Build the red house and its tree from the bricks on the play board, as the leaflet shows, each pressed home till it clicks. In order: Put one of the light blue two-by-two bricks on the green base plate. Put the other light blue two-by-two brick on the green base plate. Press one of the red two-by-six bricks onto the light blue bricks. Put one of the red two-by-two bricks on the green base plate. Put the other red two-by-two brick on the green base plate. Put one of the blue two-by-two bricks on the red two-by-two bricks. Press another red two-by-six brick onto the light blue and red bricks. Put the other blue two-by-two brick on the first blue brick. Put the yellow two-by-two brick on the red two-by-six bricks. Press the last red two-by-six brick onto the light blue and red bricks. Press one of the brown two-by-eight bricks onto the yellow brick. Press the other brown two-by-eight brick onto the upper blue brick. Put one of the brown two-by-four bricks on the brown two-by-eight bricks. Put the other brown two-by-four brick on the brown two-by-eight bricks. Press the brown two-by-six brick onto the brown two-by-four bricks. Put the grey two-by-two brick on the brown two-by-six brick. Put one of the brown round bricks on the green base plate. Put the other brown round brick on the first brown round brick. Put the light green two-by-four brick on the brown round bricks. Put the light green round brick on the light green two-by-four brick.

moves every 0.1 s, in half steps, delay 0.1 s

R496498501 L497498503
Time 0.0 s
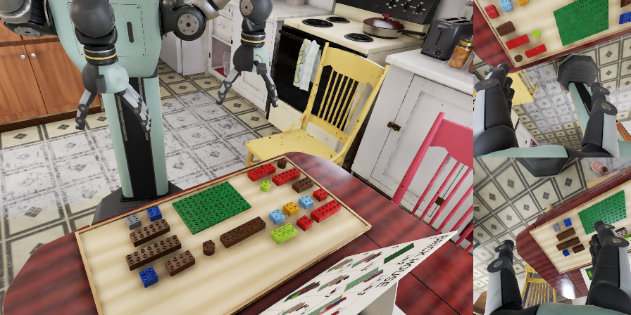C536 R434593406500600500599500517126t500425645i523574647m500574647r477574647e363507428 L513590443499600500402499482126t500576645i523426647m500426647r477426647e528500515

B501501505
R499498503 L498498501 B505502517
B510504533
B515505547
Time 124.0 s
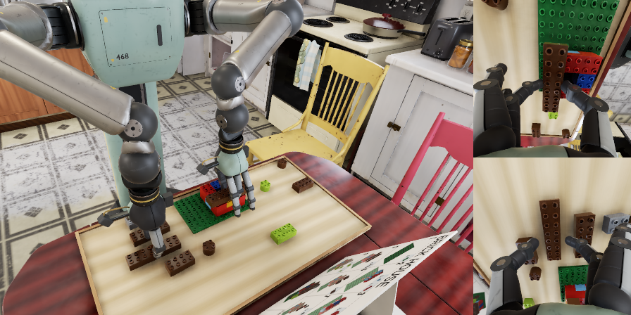C536 R460648363500600500446500584043t500469645i523599632m500529647r477602629e396541380 L504642404500600500443500582025t500523644i523422645m500480646r477422645e533542465

L499506503
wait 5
L499502503t500488496m500519493
L499500503t500501500m500501500
Lm500499500
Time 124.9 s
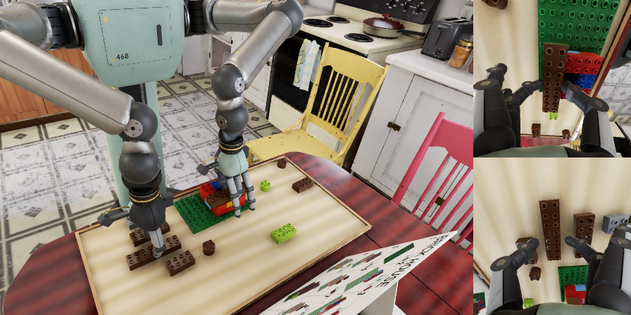C536 R460648363500600500446500584043t500469645i523599632m500529647r477602629e396541380 L504642404500600500443500582028t500525644i523422645m500478646r477422645e533543465

hold
L499500503t500501500
Lm500500499
L501496502t500505500i500498499m500496500r500498499
L501492502t500508500i500487493m500492500r500488494
L499478503t500506500i500484491r500483491
L499468503498504501500t500503500i500484490m500496500r500486492
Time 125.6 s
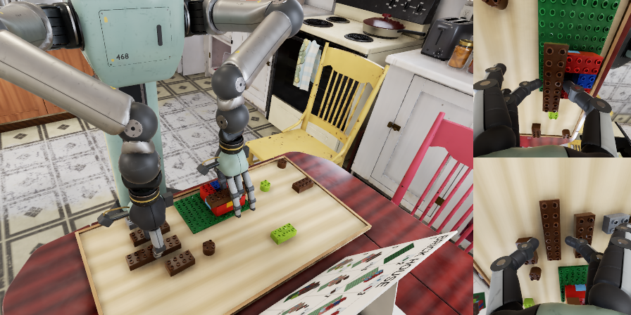C536 R460648363500600500446500584043t500469645i523599632m500529647r477602629e396541379 L504641404500600500443500582039t500530644i523416642m500473646r477416642e533542466

L499472503500520500500i500487491r500488491
L499484503500538500500i500490493r500491493
L498494501500554500500i500494495r500493494e488480496
L499498503502568499500
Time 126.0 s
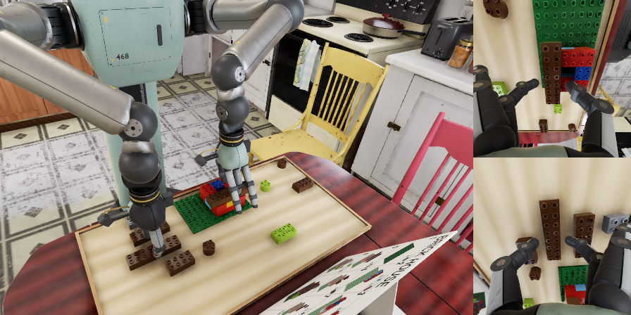C536 R460648363500600500446500584043t500469645i523599632m500529647r477602629e396541380 L504637404500600500460500592043t500531644i523399631m500471646r477400632e533537467

L497498503502574499500i500498498r500499499
L496498501501574502500i500497497r500496496
L498498501501574502500r500496496
L499498503500574500500e485482494
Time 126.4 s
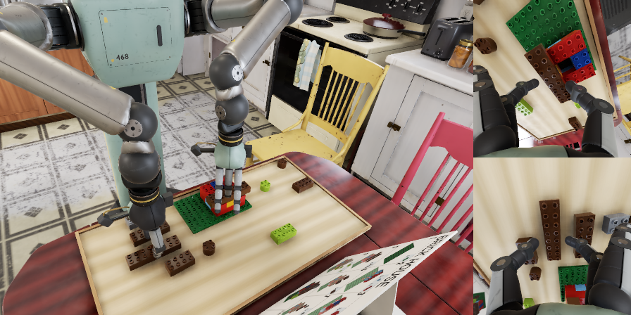C536 R460648363500600500446500584043t500469645i523599632m500529647r477602629e396541380 L504637404500600500514500599043t500531644i523400631m500471646r477400632e531534466

L499498503500574500500i500496497r500497498
L496498501502574499500r500498498
L496498501502574499500i500498498r500497497
L499500503500570500500e485484494
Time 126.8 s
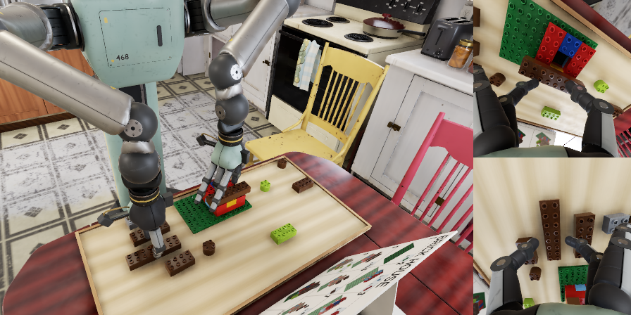C536 R460648363500600500446500584043t500469645i523599632m500529647r477602629e396541380 L503637404500600500559500581043t500531644i523398630m500471646r477399631e529531466

L499500503500542500500
L501498502500514500500
L501498502
hold
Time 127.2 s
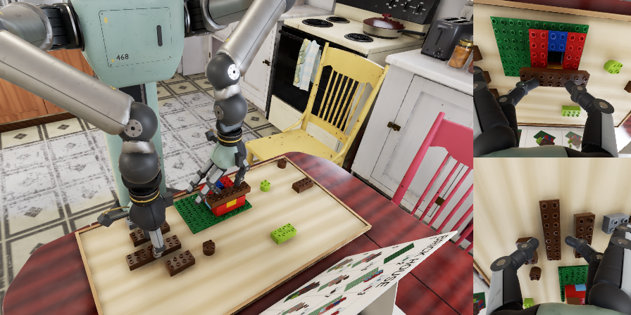C536 R460648363500600500446500584043t500469645i523599632m500529647r477602629e396541380 L503637404500600500583500556043t500531644i523397629m500471646r477397629e527528465

hold
L501500504500500500500
L501502504500502500500
L501506504
L501510502
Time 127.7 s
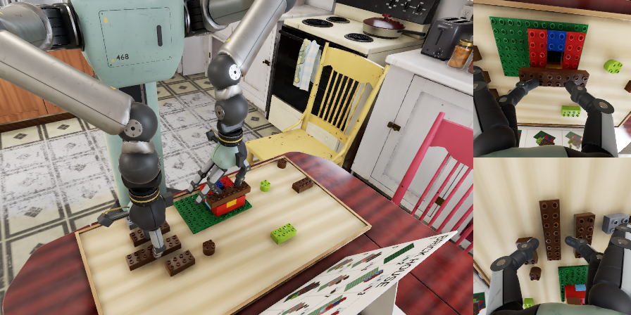C536 R460648363500600500446500584043t500469645i523599632m500529647r477602629e396541380 L503637404500600500583500556043t500531644i523397629m500471646r477397629e527529465

L501518502
L499528503501500497500
L499532503m500499502
L499536503t500498500m500502501r500501501
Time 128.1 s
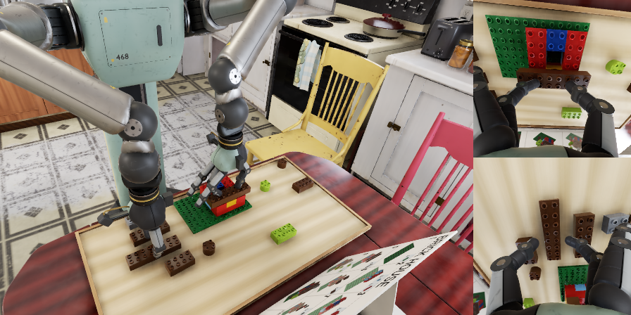C536 R460648364500600499446501584043t500469645i523599632m500529647r477602629e396541380 L504639404502600500583499556042t500532644i523397629m500472645r477397629e527530464

L499532504t500493500i500504504m500507500r500504504
L502532506499500504500t500488498i500506505m500513498r500506505
Lt500485498i500506505m500517497r500506505
L500528506498502505500t500486498i500506505m500515497r500506505
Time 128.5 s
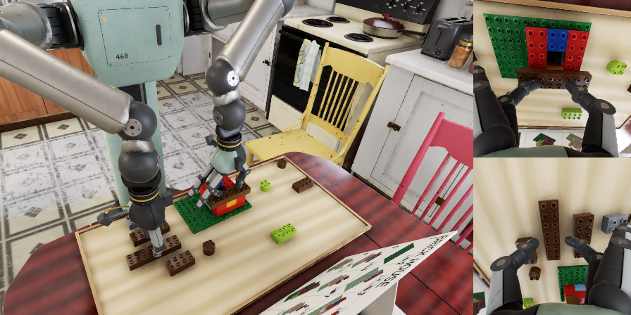C536 R460648364500600500446501584043t500469645i523599632m500529647r477602629e396542380 L504640404501600500582499557039t500532644i523402633m500475644r477402633e527531464

L500518506t500488499i500506505m500513498r500506505
L499506504501500502500t500490499i500507505m500511498r500507505
L499502504t500493500m500508499r500506504
L499500504500502500500t500496500m500505500
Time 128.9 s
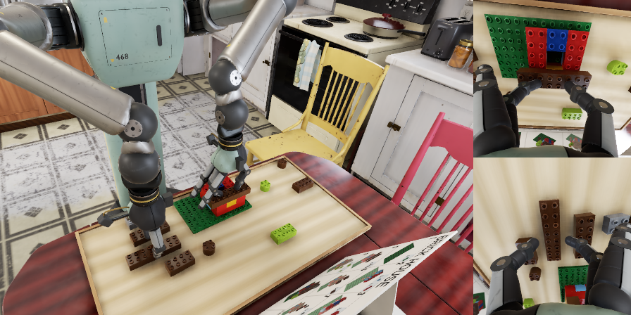C536 R460648363500600500446500584043t500469645i523599632m500529647r477602629e396542380 L504640404500600500583500556036t500529644i523409639m500475645r477409639e528531465

L499500504t500498500i500503502m500502500r500503502
Lt500499500i500502501m500501500r500502501
Lt500501500i500500499m500499500r500499499
Li500497498r500497498
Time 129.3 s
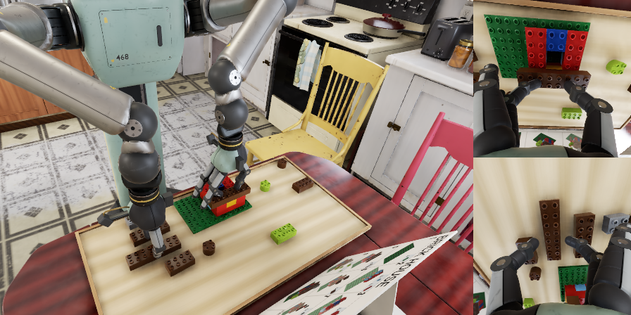C536 R460648363500600500446500584043t500469645i523599632m500529647r477602629e396541380 L504640404501600500583499556037t500529644i523413641m500474646r477412641e528530465

Lt500502501i500495496m500498501r500495496
R501504502 Lt500501501i500494496r500494496
R502510499500502500500 Li500494496r500494496
R502516499 Li500494496r500494496
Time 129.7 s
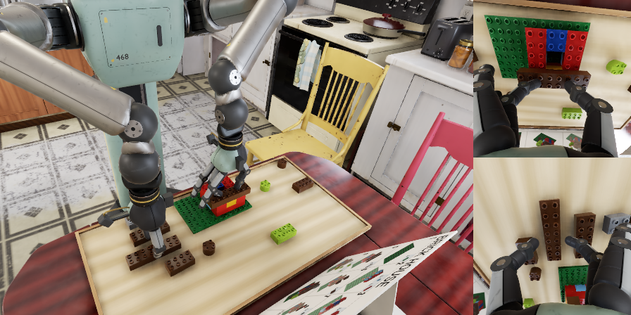C536 R461649363500600500447500585043t500469645i523599632m500529647r477602629e397542379 L504639404501600500583500556038t500529645i523406636m500474646r477405636e528530465

R501520502 Li500496497r500496497
R501520502 Li500497498m500498500r500496497
R501518502 Li500498498r500497497
R499510503 Li500498498
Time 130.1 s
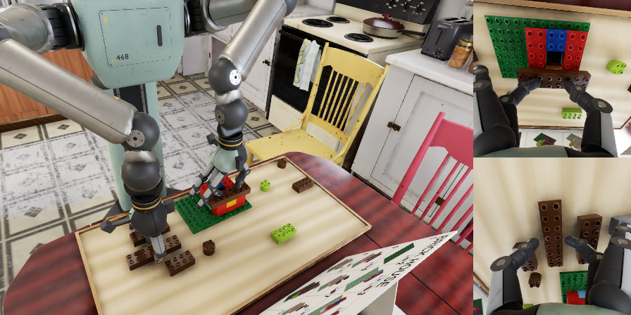C536 R461654363500600500447500585043t500469645i523599632m500529647r477602629e398545379 L504639404501600500583500556039t500529645i523401633m500473646r477401632e528530465

hold
hold
Li500499499
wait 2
Rt500503500m500497500 L499490503t500502500
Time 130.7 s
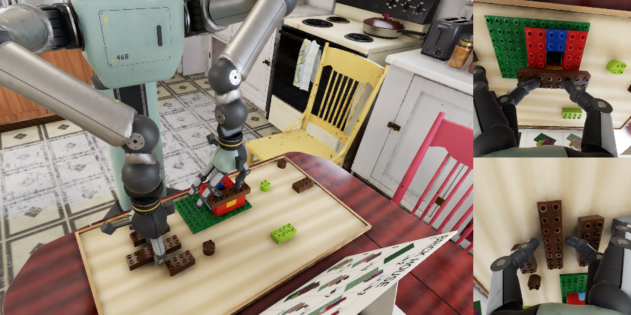C536 R461654363500600500447500585043t500469645i523599632m500529647r477602629e398545379 L504639404501600500583500556039t500529645i523400631m500473646r477399631e528530465

Rt500507500m500493500 L501478504t500503500i500499499m500497501r500499499
Rt500510500m500490500 L516474509500496500500t500503500i500498498m500497501r500498499e505482513
Rt500503500m500496499 L531478517500490500500t500503500m500497500
R501498502t500511497i500501499m500484495r500497503 L554486528500474500500m500498500
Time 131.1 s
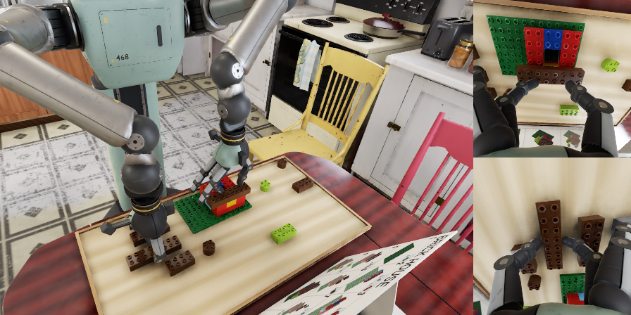C536 R461654363500600500447500585029t500475645i523599632m500522647r477602629e397545379 L507635406501600500581499559045t500532645i523398630m500470647r477397629e529527468

Rt500519493i500498501m500471487r500495505 L571492535498454501500
Rt500525489i500495504m500465482r500494505 L576496535498442501500
Rt500524490i500495504m500466483r500494505 L576498535500436500500e539512539
Rt500524490i500496503m500466483r500494505 L574500536500432500500e535512539
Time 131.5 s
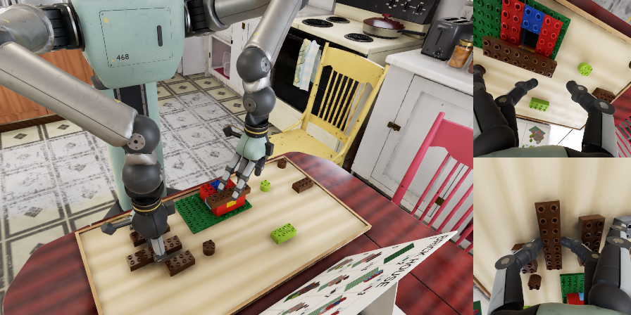C536 R461654363500600500447500585025t500477644i523593638m500520646r477597634e398545379 L523634413500600500551500586047t500533645i523398629m500469647r477397629e539529478

R499496503r500493505 L574502536499432498500
R499484503i500498502r500493505 L574504536499432498500
R503466508 L573506534500434500500
R512448523i500498501r500495503 L571508535500434500500
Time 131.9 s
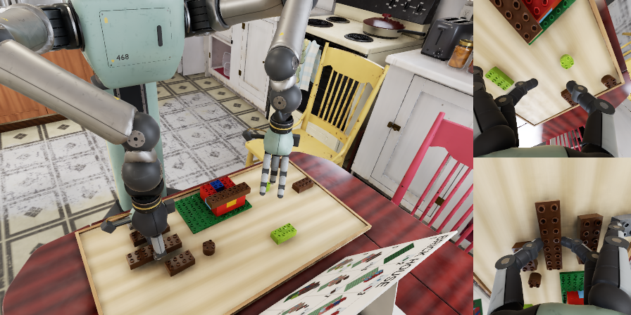C536 R461651364500600500447500585025t500477644i523589640m500520646r477590640e397543379 L540636421500600500501500600047t500533645i523398629m500469647r477397629e547533488

R524436540500498500500 L571510535499434498500e521516531
R536438562 L574514536499432498500
R543450576r500497502 L571520535499438498500
R550462582500498500500e548478522 L565534530499454498500
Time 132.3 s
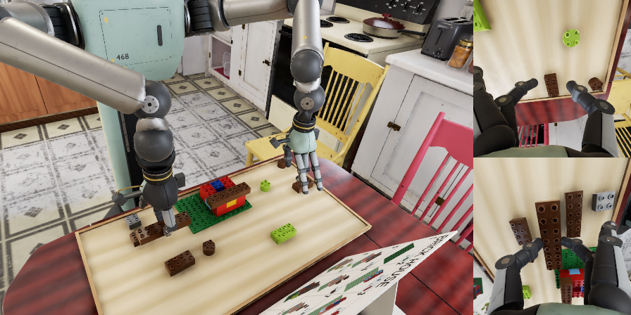C536 R469638376500600500446501584025t500477644i523585643m500520646r477586642e401536382 L556639428500600500453500588047t500533645i523398629m500469647r477397629e552537496

R552474584 L553542524500474500500e515544514
R553480587502496499500 L531538515e511540507
R553484587r500501499 L508526506499498498500e504524499
R551490588500498500500 L496510501499500498500
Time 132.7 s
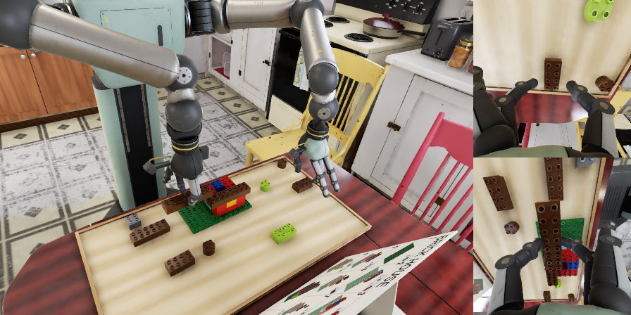C536 R479634392500600500445500583025t500477644i523584643m500520646r477584643e409534386 L564647432500600500443500582047t500533645i523398629m500469647r477397629e555544499

R549496587500498500500
R549502580r500498501
R544506574502498499500
R533514558
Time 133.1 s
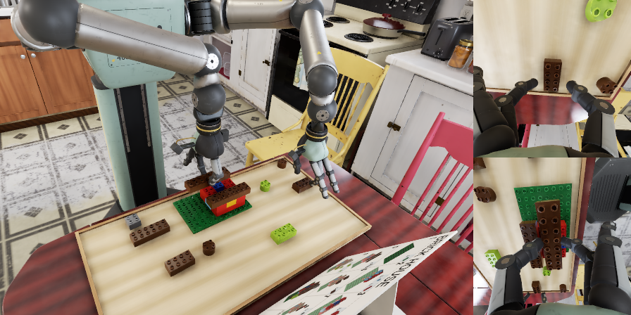C536 R492634413500600500443500582025t500477644i523584643m500520646r477583643e425535395 L564648432500600500443500582047t500533645i523398629m500469647r477397629e555545498

R521520537
R508522518
R500520506r500498501
R496514501
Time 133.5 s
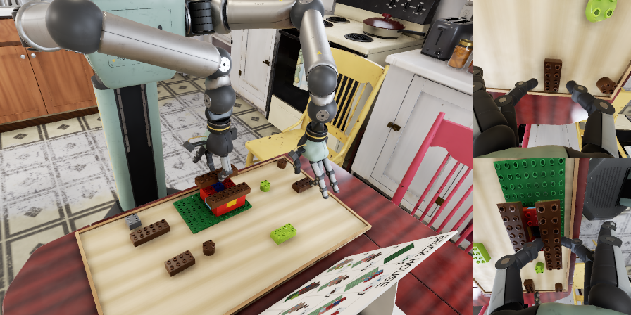C536 R495639418500600500443500582025t500477644i523584643m500520646r477582643e430539398 L564648432500600500443500582047t500533645i523398629m500469647r477397629e555545498

R498508501 L498498501
hold
hold
hold
hold
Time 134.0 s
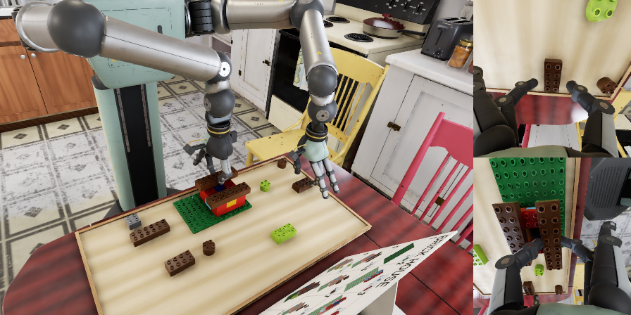C536 R495640418500600500443500582025t500477644i523584643m500520646r477581644e430540397 L564648432500600500443500582047t500533645i523398629m500469647r477397629e555545498

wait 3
R496498499 L496498499
hold
R496498499
hold
hold
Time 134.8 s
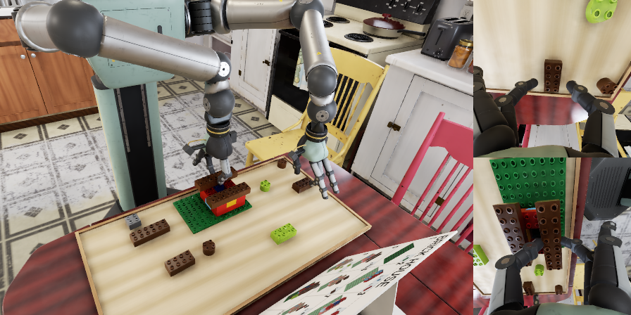C536 R495640417500600500443500582025t500477644i523584643m500520646r477581644e430540397 L563648431500600500443500582047t500533645i523398629m500469647r477397629e555545498

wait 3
R499502503500502500500
R501506502500506500500
R498506501
R498506501
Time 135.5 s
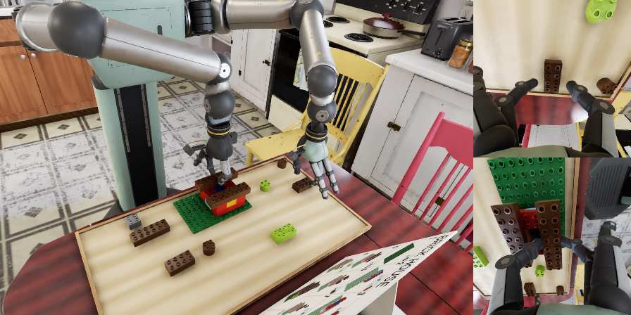C536 R495641418500600500445500584025t500477644i523584643m500520646r477581644e430541397 L563648432500600500443500582047t500533645i523398629m500469647r477397629e555545498

R498506501
R498506501
R496504501
R496506501
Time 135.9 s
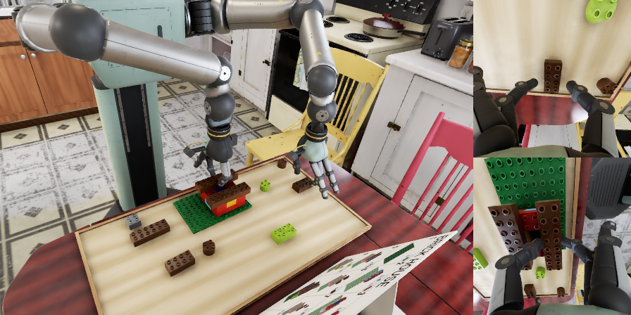C536 R495642418500600500445500584025t500477644i523584643m500520646r477581644e431542397 L563648432500600500443500582047t500533645i523398629m500469647r477397629e555545498

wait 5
R496502501t500512496i500502499m500481493
R496500501t500501500i500501500m500499500
R496498501t500499500m500501500
hold
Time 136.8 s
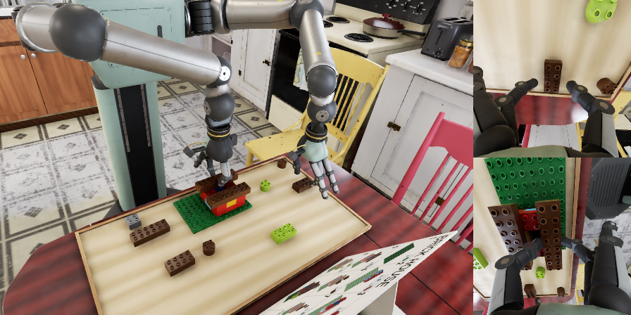C536 R495642418500600500445500584027t500476644i523585643m500521646r477581644e430542397 L563648431500600500443500582047t500533645i523398629m500469647r477397629e555545498

Rt500499500i500499500 L496496501
Ri500501500m500501500r500501499
Rt500495500i500503498m500506500r500505497
R498492501t500493500i500511493m500508500r500513492e504490505
R497478499t500492500i500511492m500506500r500513492
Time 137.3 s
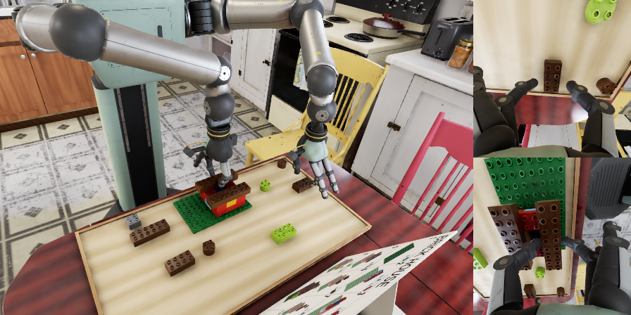C536 R495642418500600501445499584037t500472644i523588641m500527646r477586641e431541398 L563648432500600500443500582047t500533645i523398629m500469647r477397629e555545498

R497468499497502499500t500497501i500510493r500513491
R498474501499518498500m500501501r500510492
R498484501500538500500i500505496r500507494
R499492503500556500500i500504496r500505496
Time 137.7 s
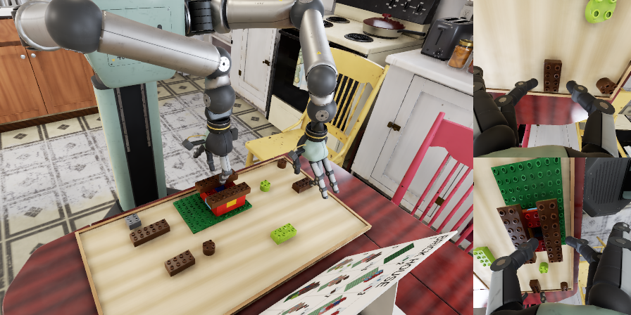C536 R495637418500600500458500591044t500468645i523597634m500530647r477600631e429538397 L563648432500600500443500582047t500533645i523398629m500469647r477397629e555544498

R499496503500568500500i500504496e506502504
R501498502500574500500 L498498501
R500498500500572500500e505506502
R498500501500572500500e504496505
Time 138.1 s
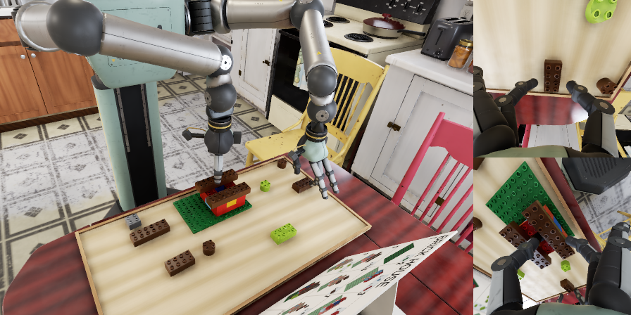C536 R496637418500600500510500600044t500469645i523596634m500530647r477603629e430539397 L563648432500600500443500582047t500533645i523398629m500469647r477397629e555545498

R498500501500572500500
R499498503499574498500e503500503
R500498500499574498500e503496503
R500498500500574500500
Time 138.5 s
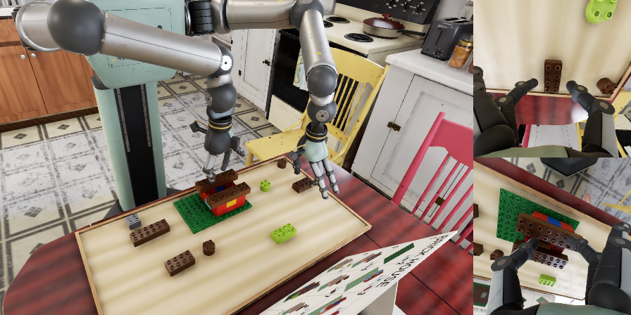C536 R496637418500600500561500579043t500469645i523596634m500530647r477603629e430538398 L563648431500600500443500582047t500533645i523398629m500469647r477397629e555545498

R498498501500568500500e504510501
R499498503500542500500
R496498501500514500500
hold
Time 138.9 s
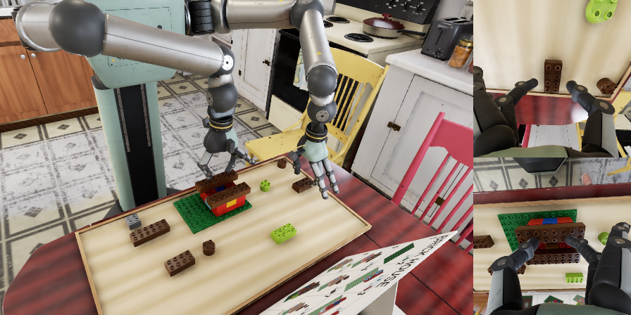C536 R497637418500600500583500555043t500469645i523596634m500530647r477603629e431540398 L563648431500600500443500582047t500533645i523398629m500469647r477397629e555545498

hold
hold
R497502503500502500500
R495504504
R495506504
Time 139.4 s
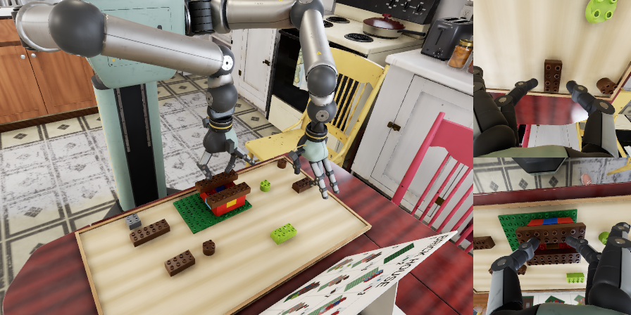C536 R496637418500600500584500554043t500469645i523596634m500530647r477603629e431540398 L563648431500600500443500582047t500533645i523398629m500469647r477397629e555545498

R496510501e503502501
R498520501
R499526503
R496532501499500503500
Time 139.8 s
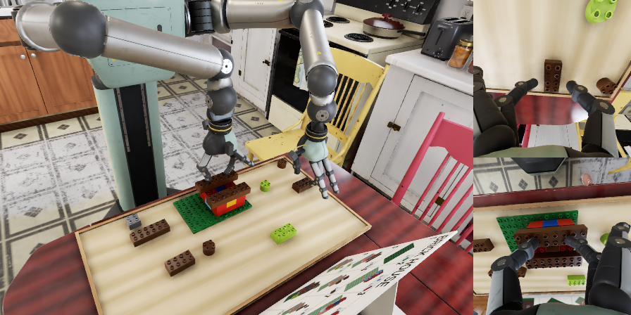C536 R496639418500600500584500554042t500468645i523596634m500528646r477603629e431541398 L563648432500600500443500582047t500533645i523398629m500469647r477397629e555544498

R496538501t500501500
hold
R494532500503500497500t500502500m500504502
R494532500504500494500t500503500i500506495m500499501
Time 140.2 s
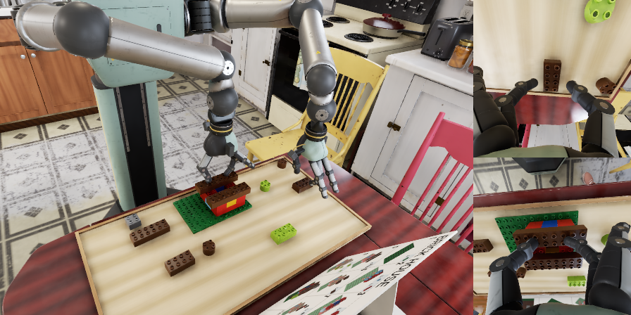C536 R496640418499600499584502554042t500467644i523596634m500527645r477603629e432541399 L563648432500600500443500582047t500533645i523398629m500469647r477397629e555545498

R494530500t500507499i500503497m500492499r500497502
R496518501t500511499i500499500m500484497r500494505
R496506501501500502500t500512498i500494504m500482496r500494505
R496502501i500494505m500484497r500494505
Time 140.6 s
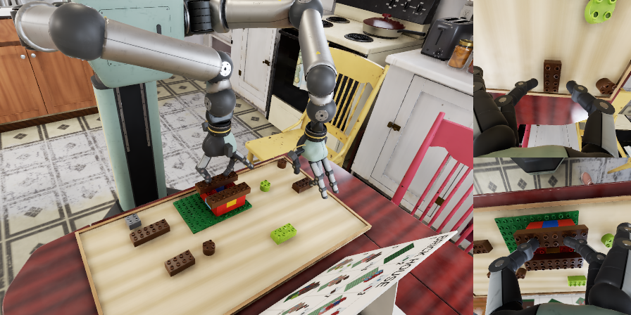C536 R496640418500600500584500554038t500470643i523597633m500525645r477599633e431541398 L563648431500600500443500582047t500533645i523398629m500469647r477397629e555545498

R496500501t500507499i500493505m500489498r500494505
Rt500504500i500493504m500494499r500493505
Rt500502500i500493504m500497499r500494504
R496500501t500500501i500493504m500499500r500498501
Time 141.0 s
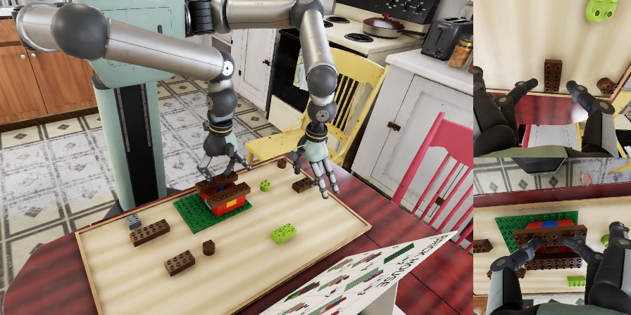C536 R496640418500600500584501555036t500471644i523590639m500525646r477593637e431541398 L563648431500600500443500582047t500533645i523398629m500469647r477397629e555545498

Ri500498502m500500501
Rt500498501i500503499m500501501 L498500501t500499500m500502500
Rt500500501i500507496r500502498 L496508501t500497500i500500501m500504500
Ri500508495m500502500r500504497 L497520503500498500500t500492498i500502502m500512497r500503503
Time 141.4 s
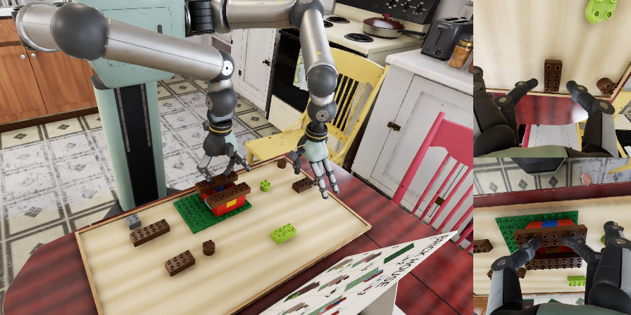C536 R496640418500600500584500554037t500471644i523588640m500525646r477590639e431541398 L563648431500600500443500582046t500533645i523398629m500469647r477397629e555545498

Rt500499500i500507495r500505496 L497526503t500499500i500500501m500502500r500500499
Ri500506495m500502500r500506496 L497528503m500497501r500500499
Ri500506495r500505496 L498516501i500499499
Rr500504497 Lr500498499
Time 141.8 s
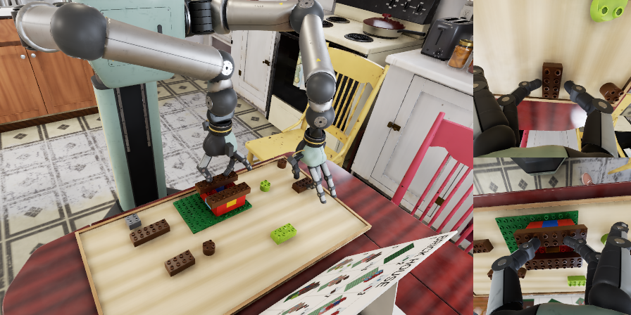C536 R496640418500600500584501554038t500471644i523594636m500527646r477596634e431541398 L563654432500600500442500581040t500530644i523398629m500473646r477399630e555548497

Rm500502500 Lm500499500r500500501
Ri500504496r500502498 Lr500500501
Ri500503497
hold
